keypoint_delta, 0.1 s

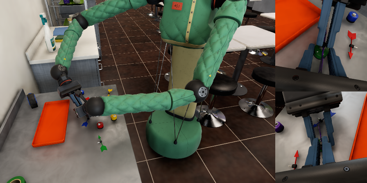R -305 598 743, 56 57 -60, -73 0 -69, 7. L -295 621 731, -56 57 60, 73 0 69, 29. Camera 639, 0 57 82, 100 0 0

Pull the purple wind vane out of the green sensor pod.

R501495500494500495504500504 L500500500480500480520499519
